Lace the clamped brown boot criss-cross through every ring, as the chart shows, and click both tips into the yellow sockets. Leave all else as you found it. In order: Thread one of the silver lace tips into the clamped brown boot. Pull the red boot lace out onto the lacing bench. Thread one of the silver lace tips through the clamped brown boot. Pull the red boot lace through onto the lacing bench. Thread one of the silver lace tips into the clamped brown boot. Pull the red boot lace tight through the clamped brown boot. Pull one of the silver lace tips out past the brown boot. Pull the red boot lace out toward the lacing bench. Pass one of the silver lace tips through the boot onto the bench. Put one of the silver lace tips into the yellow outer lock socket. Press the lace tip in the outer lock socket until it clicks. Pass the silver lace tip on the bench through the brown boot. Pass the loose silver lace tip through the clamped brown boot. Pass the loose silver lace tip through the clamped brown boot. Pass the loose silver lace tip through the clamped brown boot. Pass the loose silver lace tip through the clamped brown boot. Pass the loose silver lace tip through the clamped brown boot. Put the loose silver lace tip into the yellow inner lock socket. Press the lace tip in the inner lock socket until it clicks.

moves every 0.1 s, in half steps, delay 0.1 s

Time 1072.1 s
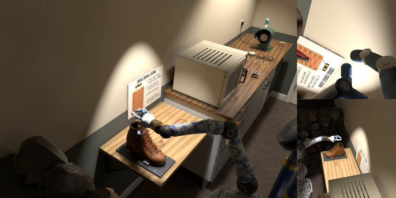C533 R490731563430509571494400507032t500542568i513508647m487508647e613714515

R538494460
R532496468
R522498479
R510500489
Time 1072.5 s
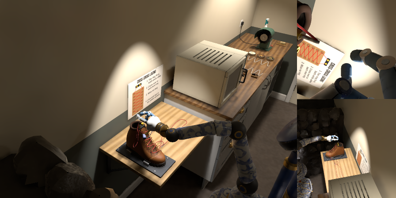C533 R497730556430509571494400507032t500541568i513508647m487508647e620709509

R503500495
hold
hold
Rt500497505
Rt500498508
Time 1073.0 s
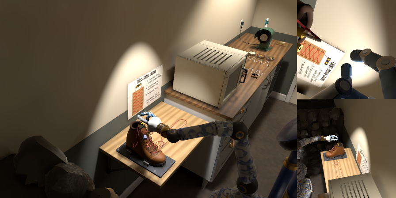C533 R498729555430509571494400507032t500541568i513508647m487508647e621708508

Rt500499510
Rt500499512
Rt500498510
Rt500497505
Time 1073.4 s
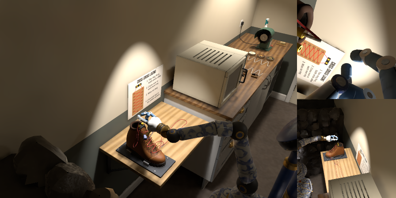C533 R498730555430509571494400507031t500539580i513508647m487508647e621708508

Rt500496504
Rt500496504
Rt500497505
Rt500497506
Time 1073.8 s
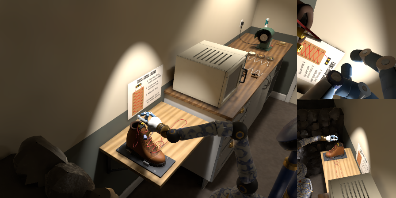C533 R498730555430509571494400507028t500535586i513508647m487508647e621708508

Rt500497507
Rt500496508
Rt500496508
Rt500496508
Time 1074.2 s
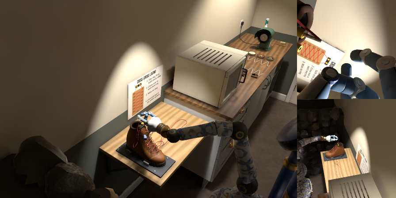C533 R498730555430509571494400507025t500531595i513508647m487508647e621708508

hold
Rt500498500
Rt500499499
hold
Rt500499499
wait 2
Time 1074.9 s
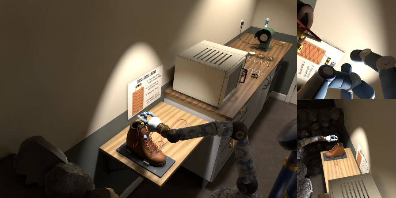C533 R498730555430509571494400507023t500527598i513508647m487508647e621708508

Rt500500501
Rt500501501
Rt500501502
Rt500501502
R500500502t500501503
R492500510495500495500
R484502518489500488500
R471502527481500482500e474516531
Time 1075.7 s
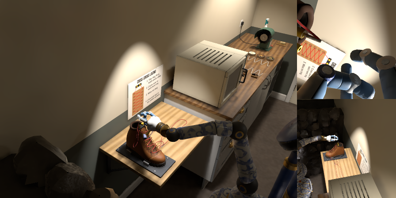C533 R497730556431512571492401509024t500528602i513508647m487508647e620708509

R465502533479500478500t500500499e462526542
R460506540481500482500
R460506540489498488500
R462506538
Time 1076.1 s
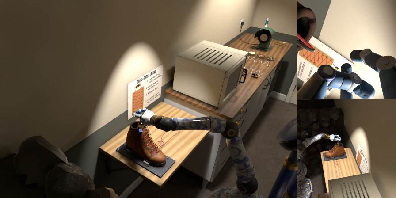C533 R489731563434531568478405522024t500528601i513508647m487508647e613713516

R462506538t500500501
R463506535
R466506532
R480510521
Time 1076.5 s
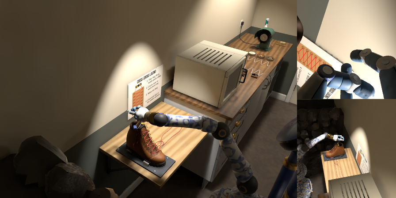C533 R481733571434533567477406523024t500528602i513508647m487508647e604721521

R492514510
R499508502t500500499
hold
Rt500500501
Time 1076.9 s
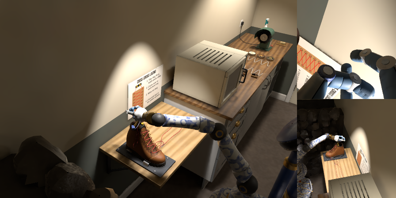C533 R479735573434532567477405523024t500529602i513508647m487508647e601723523

Rt500500501
hold
R500504500
R500506500
R500506500
R502506500t500500499
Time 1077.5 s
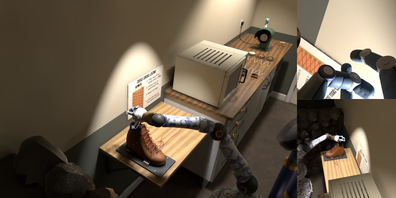C533 R479735573433532567477405523024t500528603i513508647m487508647e601723523

R502506500
R500506500
R500508500t500500501
R500508500t500500501
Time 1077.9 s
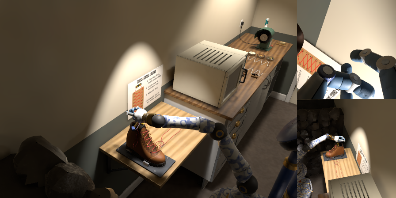C533 R479737573433532567477405523024t500529602i513508647m487508647e602723523

R500506500
R498500500t500499501
Rt500499500
Rt500497501
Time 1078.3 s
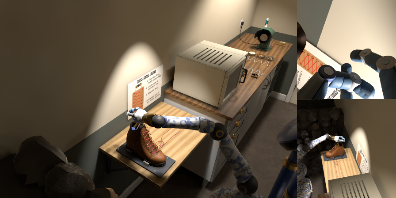C533 R479737572434533567477406523024t500529602i513508647m487508647e601723523

R500498500t500498499
hold
Rt500500496
Rt500502497
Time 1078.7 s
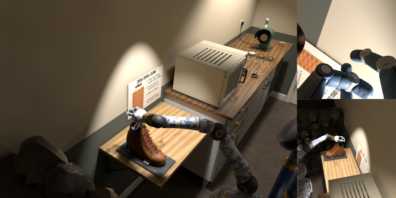C533 R479737573434532567477405523022t500526602i513508647m487508647e601723523

Rt500504498
R500502500t500505501
Rt500502501
Rt500499502
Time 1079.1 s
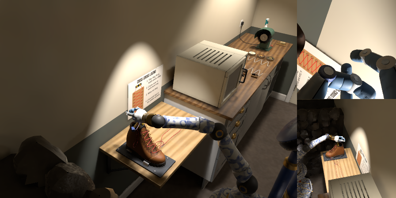C533 R479737572434532567477405523025t500530600i513508647m487508647e602723523

Rt500495503
hold
Rt500495503
Rt500496503
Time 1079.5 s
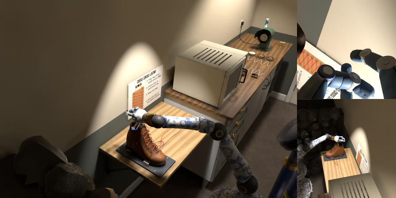C533 R479737572434532567477405523023t500527602i513508647m487508647e602723523

R500500500t500496502
R502500500t500499499
R504502499t500502495
R504502499t500505490
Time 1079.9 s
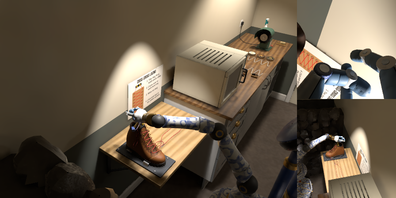C533 R479737572434533567477406523020t500523604i513508647m487508647e602723523

R504502499t500505489
R501500498t500505491
Rt500505497
R502498500t500503506
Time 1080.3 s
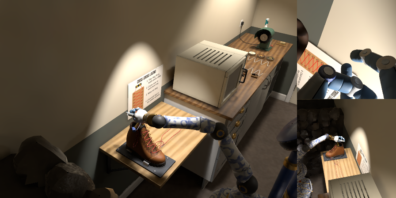C533 R480737572434533567477406523024t500529592i513508647m487508647e603722522

Rt500499510
Rt500496506
Rt500496503
Rt500497501
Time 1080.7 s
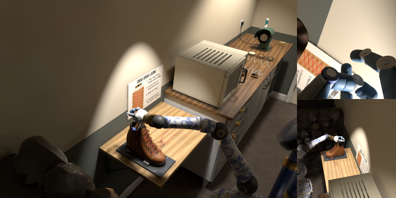C533 R480737572433532567477405523025t500530599i513508647m487508647e603722522

Rt500497501
Rt500497502
R498500500t500497502
R496500501t500498500
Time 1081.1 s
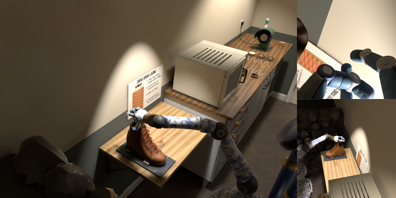C533 R480737572434532567477405523022t500527600i513508647m487508647e603722522

R495500503t500500498
R493500506t500502497
R493500506t500504497
Rt500505500
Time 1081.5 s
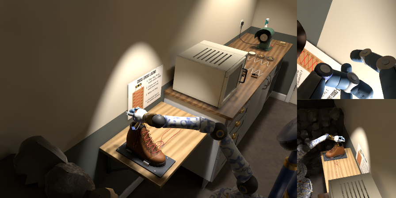C533 R480737572434533567477405523022t500526599i513508647m487508647e602723523

R498502500t500502503
R500502500t500500504
hold
Rt500498500
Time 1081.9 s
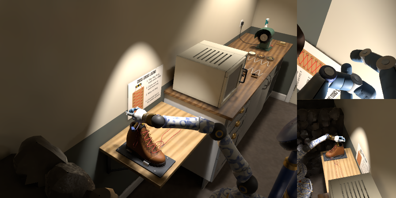C533 R479737573433532567477405523024t500529601i513508647m487508647e601723523

Rt500497501
Rt500496502
R500502500t500497501
R500506500t500499501
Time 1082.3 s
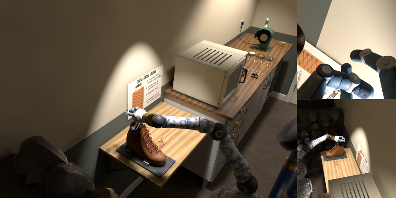C533 R479737573434532567477405523022t500527602i513508647m487508647e601723523

R498508500t500502501
R498510500t500505501
R498510500t500505497
R498500500500500500500t500504494
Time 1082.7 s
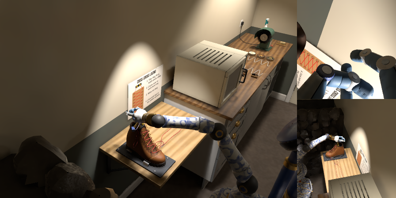C533 R479738573434533567476406524023t500528602i513508647m487508647e601723523

Rt500500496
R499498502503500503500t500497501
Rt500497504
Rt500495507
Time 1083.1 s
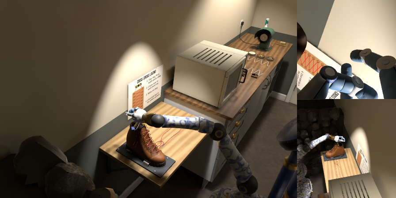C533 R479738573434534567476406524025t500531598i513508647m487508647e601724523

Rt500495503
Rt500495503
R500500500t500496502
R501502498t500498500
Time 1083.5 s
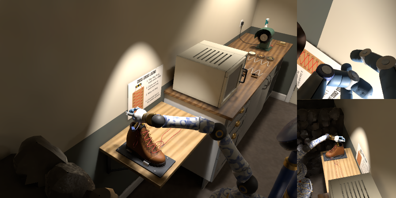C533 R479737573434533567477406524021t500525603i513508647m487508647e601723523

R502502500502500501500t500501496
R500502500t500504491
Rt500505490
Rt500505493
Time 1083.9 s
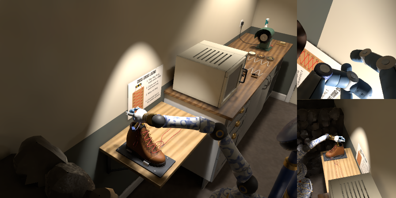C533 R480737572434533567477406523021t500525600i513508647m487508647e602723523

Rt500506497
Rt500504504
Rt500501509
Rt500496510
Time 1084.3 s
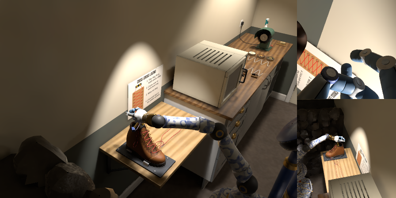C533 R479738572434533567477406523026t500532594i513508647m487508647e602723523

R502500500t500496504
Rt500495503
R502500500t500495503
Rt500495503
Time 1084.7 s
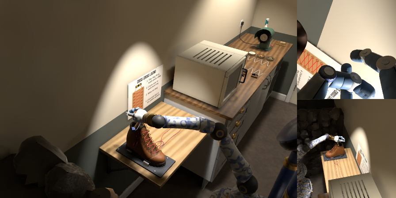C533 R480737572434533567477406523024t500529601i513508647m487508647e602723523

R500502500t500496502
Rt500499498
Rt500503494
Rt500506493
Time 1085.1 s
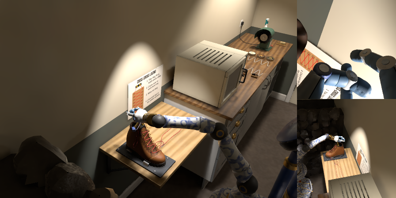C533 R480737572434533567476406523021t500524603i513508647m487508647e602723523

Rt500506497
R500504500t500506501
R500506500t500504503
R500508500t500500506
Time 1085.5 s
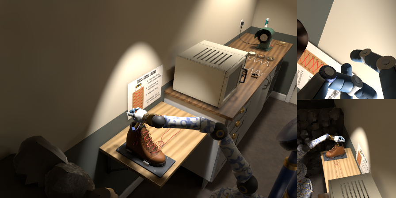C533 R480738572434533567476406523025t500531598i513508647m487508647e602723523

R500508500t500495505
Rt500495504
Rt500495503
Rt500495503
